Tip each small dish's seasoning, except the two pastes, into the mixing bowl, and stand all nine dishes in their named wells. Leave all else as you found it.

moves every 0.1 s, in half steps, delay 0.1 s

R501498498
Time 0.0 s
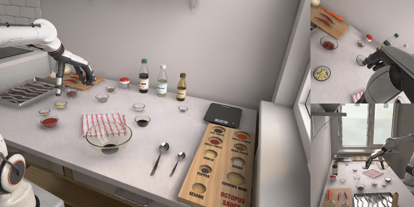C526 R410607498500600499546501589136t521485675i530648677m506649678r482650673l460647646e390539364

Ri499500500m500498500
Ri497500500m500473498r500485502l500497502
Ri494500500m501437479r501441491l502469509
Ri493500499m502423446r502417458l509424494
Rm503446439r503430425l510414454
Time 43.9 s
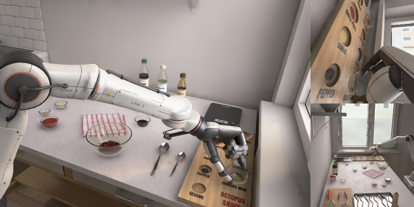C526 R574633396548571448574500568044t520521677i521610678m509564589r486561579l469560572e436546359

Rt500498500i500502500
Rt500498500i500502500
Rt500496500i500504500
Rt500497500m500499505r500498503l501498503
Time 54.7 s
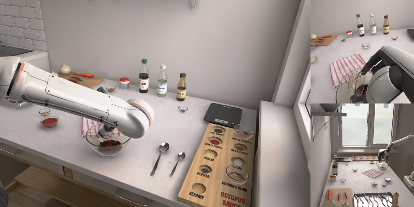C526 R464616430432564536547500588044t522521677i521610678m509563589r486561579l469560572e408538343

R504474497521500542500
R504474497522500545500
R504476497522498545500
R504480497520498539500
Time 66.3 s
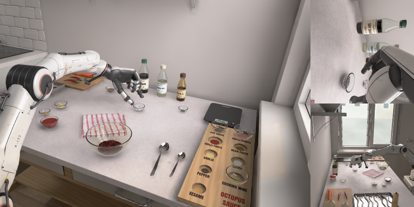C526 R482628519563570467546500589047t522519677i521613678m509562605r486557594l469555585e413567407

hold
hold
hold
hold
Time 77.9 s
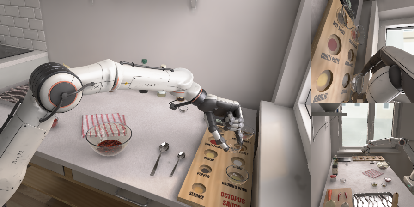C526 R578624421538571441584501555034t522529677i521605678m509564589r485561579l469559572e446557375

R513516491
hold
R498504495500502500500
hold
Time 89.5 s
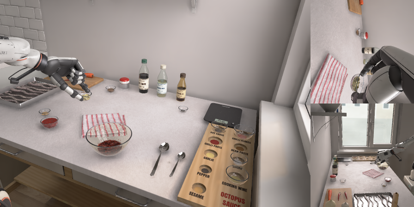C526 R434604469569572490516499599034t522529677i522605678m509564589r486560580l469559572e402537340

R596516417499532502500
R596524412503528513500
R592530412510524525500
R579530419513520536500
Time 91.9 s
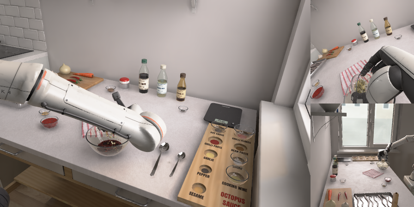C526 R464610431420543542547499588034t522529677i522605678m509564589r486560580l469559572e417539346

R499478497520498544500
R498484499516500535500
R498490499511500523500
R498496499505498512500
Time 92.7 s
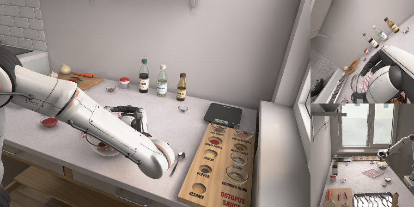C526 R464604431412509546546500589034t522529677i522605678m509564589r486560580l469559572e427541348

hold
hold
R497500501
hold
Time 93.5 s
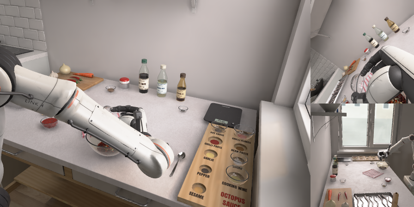C526 R464604431412509546546500589034t522529677i522605678m509564589r486560580l469559572e427541348

hold
R501502498498500495500
R498508499492500485500
R498514499485500472500
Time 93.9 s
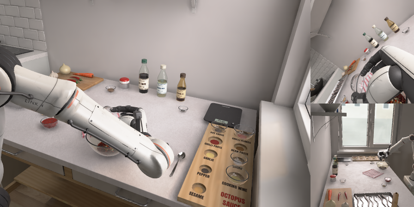C526 R464604431412510546546500589034t522529677i522605678m509564589r486560580l469559572e426541348

R496520500478500460500
R495524502475502452500
R492518503474502446500
R489512504473500443500
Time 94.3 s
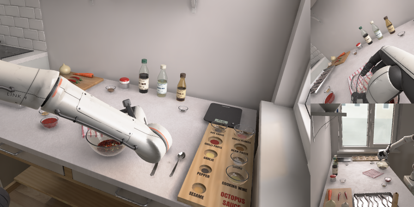C526 R464612431421545541546500589034t522529677i522605678m509564589r486560580l469559572e413538345

R489500504471500443500
R489492504471500443500
R488488505471500443500
R489488508471502443500
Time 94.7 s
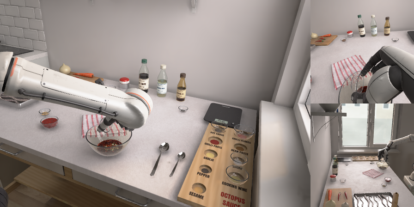C526 R463614431447580527546501589034t522529677i522605678m509564589r486560580l469559572e394538337

R500486509471502443500
R515482510473500443500
R542474510474502444500
R570468509475504447500
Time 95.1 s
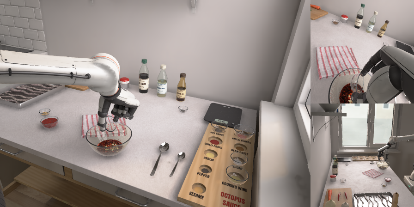C526 R467612432485599507547501588034t522529677i522605678m509564589r486560580l469559572e388539328

R596466506475504452500
R613470503475504456500
R622478503475506456500
R624488503475508456500
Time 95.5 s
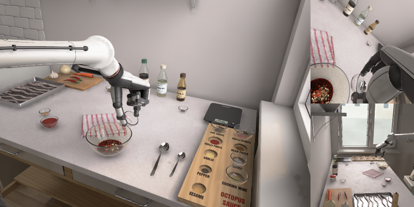C526 R490605432520597489550500587034t522529677i522605678m509564589r486560580l469559572e396538334

R625500501473508455500
R625512501472508454500
R623526500473508457500
R621540496476506463500
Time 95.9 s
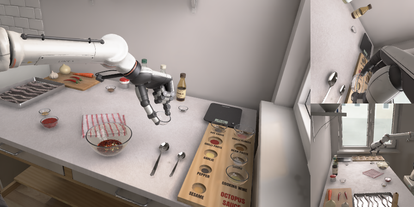C526 R515604432544585471554500584034t522529677i522605678m509564589r486560580l469559572e404537343

R617556490484506474500
R610566486494506486500
R603574483496506494500
R590574483499506497500
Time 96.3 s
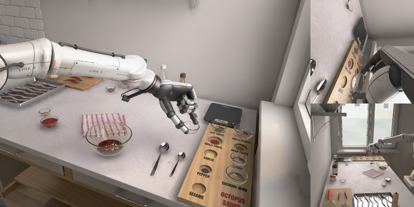C526 R543615431557572459559500581034t522529677i522605678m509564589r486560580l469559572e421541359

R571564484
R549548487499502497500
R526530489
R512518490
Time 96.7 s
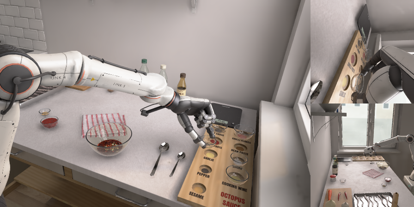C526 R556626429556571457560500580034t522529677i522605678m509564589r486560580l469559572e428544364

hold
hold
hold
hold
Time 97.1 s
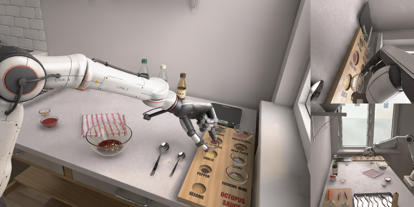C526 R558628428556571457561500580034t522529677i522605678m509564589r486560580l469559572e429545364

hold
hold
R500498496
hold
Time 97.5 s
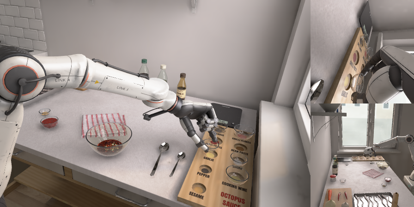C526 R558628428556571457561500580034t522529677i522605678m509564589r486560580l469559572e430545364

hold
hold
R499504497
R502510496
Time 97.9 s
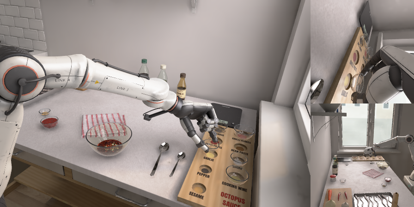C526 R558629428556571457561500579034t522529677i522605678m509564589r486560580l469559572e430545364

R504516497
R504518497
R502516496
R499514497
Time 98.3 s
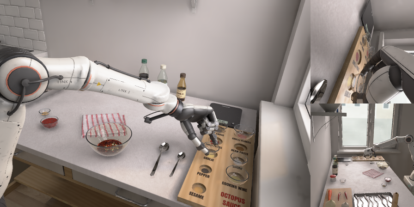C526 R559632428556571457561500579034t522529677i522605678m509564589r486560580l469559572e431545365

R498512499
R498508499
hold
hold
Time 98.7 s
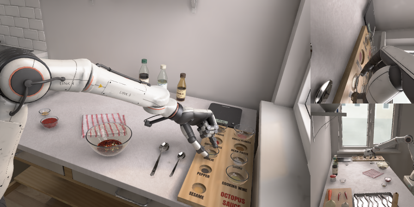C526 R559635427556571457561500579034t522529677i522605678m509564589r486560580l469559572e432546365

hold
hold
hold
R500498500
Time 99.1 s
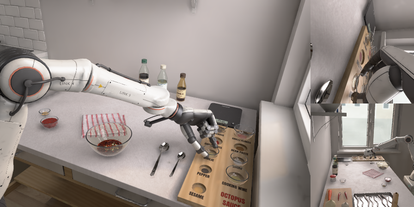C526 R559635427556571457561500579034t522529677i522605678m509564589r486560580l469559572e432546365

hold
hold
hold
R498498499t500506499i500494499
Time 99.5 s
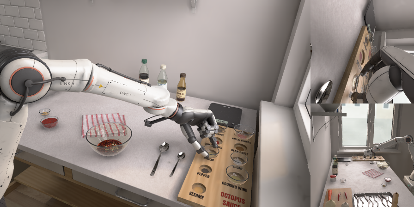C526 R559635428556571457561500579034t522529677i522605678m509564589r486560580l469559572e432546366

Rt499500500i500499500
Rt500499500i500501500
Rt500499500i500502500
Rt500498500i500502500
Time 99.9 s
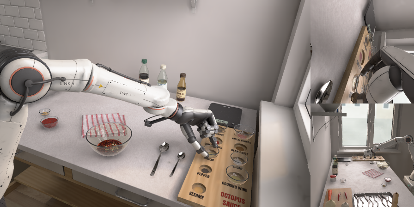C526 R559635428556571457561500579036t521527677i521606678m509564589r486560580l469559572e432546366

Ri500502500
hold
Rt500498500m500498506r500500504l501498504
R498496499t500496500i500502500m500497510r500498505l500498504
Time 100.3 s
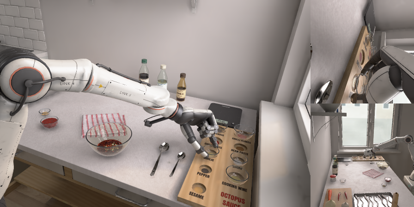C526 R559635428556571457561500579039t521526677i521608678m509564589r486560580l469559572e432546366

R498494499i500502500m500497511r500496506l501498508
R493486501i500502500m500500509r500498508l501498506
R485478503m500501506l500500504
R467472512m500501504r500501505l500500502
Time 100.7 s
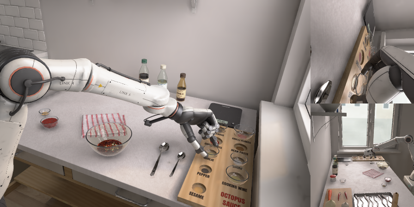C526 R558634428556571457561500579042t521522677i521610678m509561601r486556587l470556580e431546365

R444472526r500500503l500500503
R422476543t500503500i500499501r500500503l501499503
R406484558502498501500t500508499i500495500m500500499r499500500l501499501
R393488569t500503500i500499500m500500501r500500501l501500501
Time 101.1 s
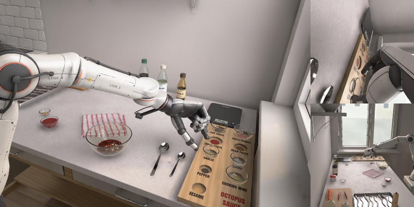C526 R545628435557571458560499580041t521524677i521610678m509562605r486557593l470556584e423543364

R390490572499498502500t500499500i500499500
R389492573499498502500i500501500
R386492574499498502500
R385492572499496502500
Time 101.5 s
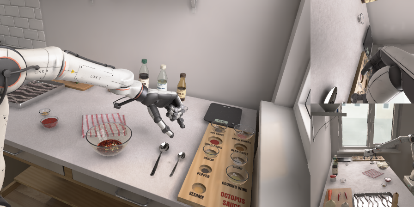C526 R525626449558571459559499581039t521525677i521609678m509562606r486557594l470556585e418542365

R384494569
R381496565499496502500
R382498561
R377498556501496503500
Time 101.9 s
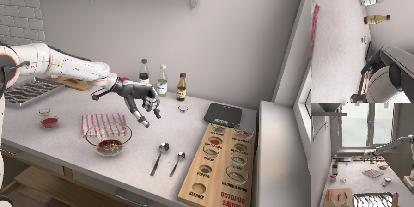C526 R497625466559570461556499583039t521524677i521608678m509562606r486557594l470556585e411542370

R376498554
R374498550499496502500
R374498546499496502500
R372498540499496502500
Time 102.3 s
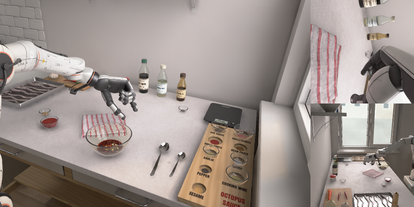C526 R473625477560570462554499584039t521524677i521608678m509562606r486557594l470556585e407543373

R370500535
R367502531499496502500
R367502527
R369502523501496503500
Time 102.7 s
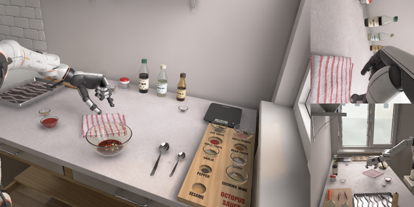C526 R442625486561570464551499586039t521524677i521608678m509562606r486557594l470556585e397546380

R367504520
R367504515499498502500
R366504513499498502500
R367506511499496502500
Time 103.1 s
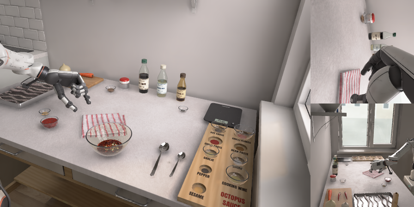C526 R417625490562571466549499587039t521524677i521608678m509562606r486557594l470556585e390549384

R367508511
R369508514499498502500
R380508515
R399508514499498502500
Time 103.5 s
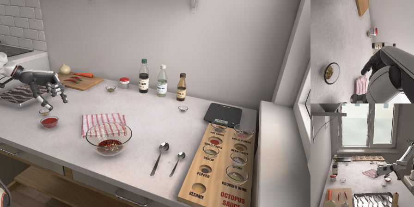C526 R385627494563571467547499588039t521524677i521608678m509562606r486557594l470556585e376559393

R425508511
R453504508
R478502504
R493498501
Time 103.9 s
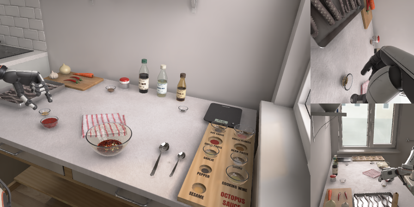C526 R371628496563571467546500589039t521524677i521608678m509562606r486557594l470556585e370564396

hold
hold
hold
hold
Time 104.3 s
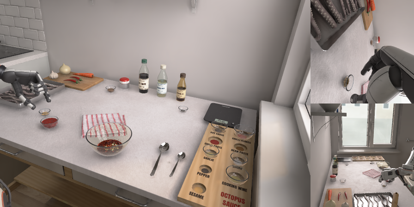C526 R370628496562571467546500589039t521524677i521608678m509562606r486557594l470556585e369565397

hold
R504498497
hold
hold
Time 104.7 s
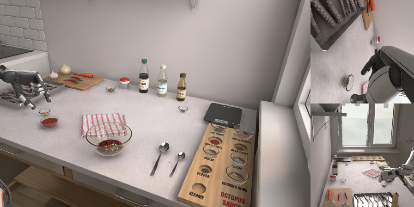C526 R370629496562571467546500589039t521524677i521608678m509562606r486557594l470556585e370565397

hold
R504510497
R505520498
R508528497
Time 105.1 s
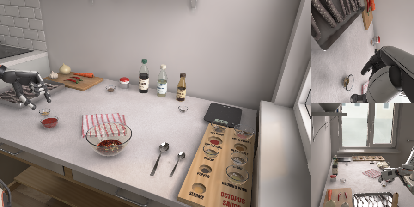C526 R370629496562571467546500589039t521524677i521608678m509562606r486557594l470556585e370565397

R508528497
R508526497
R506520496501498498500t500503500i500497500
R503514495t500504500m500500499r500500499
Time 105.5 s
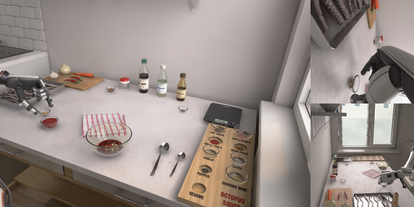C526 R372636496563571467546500589039t521524677i521608678m509562606r486557594l470556585e370565397

R502506496t501508499i501493499m500500497r500501497l500500497
R501500498t500502500i500498500m499500500r499500500l500499500
Rt500499500i500501500m500500501r500500501l500500501
Rt499501501i499500501m500500502
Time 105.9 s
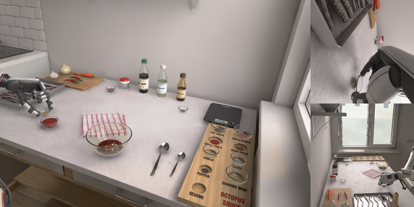C526 R372638496563570468546499589032t522530676i522604678m509562604r486557593l470555584e370565397

R501498498t500504500i500496500
Rt500505500
Rt500505500i500494500
Rt500501500i500498500
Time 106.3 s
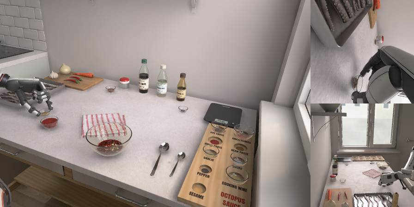C526 R372638496563570468546499589028t521532677i522602678m509562605r486557594l470556585e370565397

Rt500506499i500494499m500500498r500500498l500500498
Rt501511498i501489498m500499495r500500496l501500496
Rt501512497i501488497r500500496
Rt501513497i502487497m500500495r500500496l501501496
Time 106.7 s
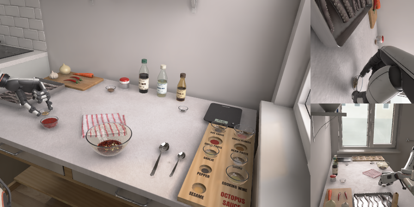C526 R372638496563570468546499589027t522533677i521601678m509562603r486557592l470556583e370565397

R501492498m500500495r500500496l501501496
R501484498r500500496
R501472498m500500496r499501496l500501497
R501462498m500500496r499501496l500501497
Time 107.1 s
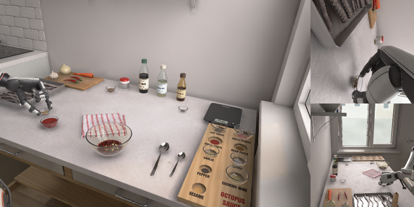C526 R372637496563570468546499589026t522534676i522600678m509561597r486557587l470557578e370565397

R501456498
R502458496m500501496r500501496l500501497
R502472496
hold
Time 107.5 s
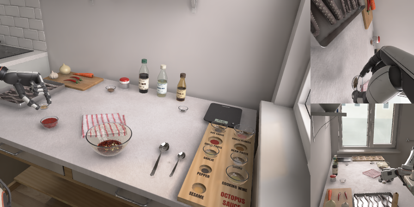C526 R372628496563571468546499589026t522534676i522600678m509562591r486558582l469558574e371563396

Rm500502498r500502498l500501499
hold
hold
R505494496
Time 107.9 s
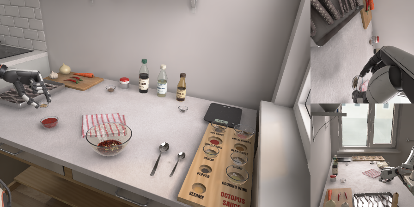C526 R372627496563571468546499589027t522534676i522600678m509564589r486560580l469560573e371563396

R511488492
R530472481
R549456469
R571440458
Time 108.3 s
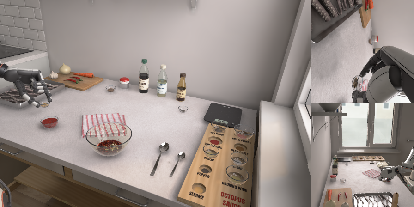C526 R377624493564570468546499589027t522534676i522600678m509564589r486560580l469560573e375558391

R587436448
R595438441
R601444439
R603458438
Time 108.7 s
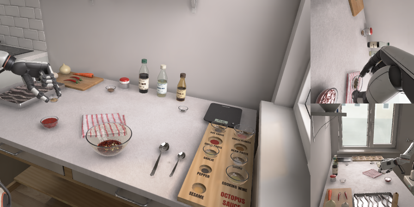C526 R395611482563571468545499589027t522534676i522600678m509564589r486560580l469560573e387545375

R607470435
R610480433
R610490433
R610500435
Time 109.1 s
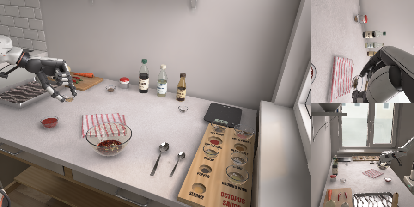C526 R416606470563571468545500589027t522534676i522600678m509564589r486560580l469560573e395540362

R610506435500502500500
R610512433501502503500
R610518433504500505500
R607524431509500513500
